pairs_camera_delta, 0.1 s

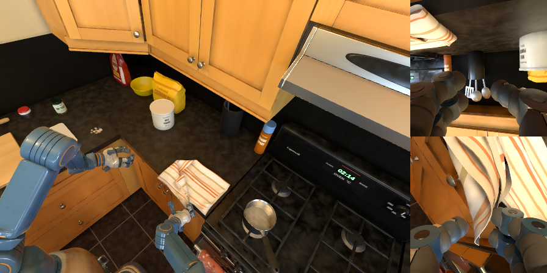R -98 366 966, 26 -7 96, 89 -36 -27, 24, tips 0 -24 116, 15 23 118, -15 23 118. L -376 89 968, 72 -11 68, -58 -63 51, 26, tips 0 25 116, 15 -24 117, -15 -24 117. Camera 1870, 8 -67 -74

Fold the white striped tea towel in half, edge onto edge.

R: position x=+1 y=+1 z=+1 rotation rx=+0.6 ry=+4.2 rz=+2.4 thumb thumb_x=+0 thumb_y=+0 thumb_z=+0 index index_x=-1 index_y=+1 index_z=+0 middle middle_x=+0 middle_y=+0 middle_z=+0 | L: position x=+0 y=+0 z=+0 thumb thumb_x=+0 thumb_y=+1 thumb_z=+0 index index_x=+0 index_y=-1 index_z=+0 middle middle_x=+0 middle_y=+0 middle_z=+0
